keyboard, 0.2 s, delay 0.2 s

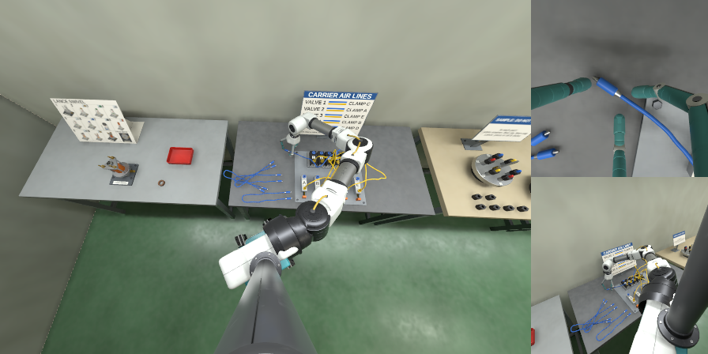R 163 1111 620, -2 100 1, 90 2 -44, 51, tips 0 -47 200, 21 12 199, -21 12 200. Base. Head -28 69. Camera 1139, 0 93 36, 100 0 0

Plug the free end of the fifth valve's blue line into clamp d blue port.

> w1 x1
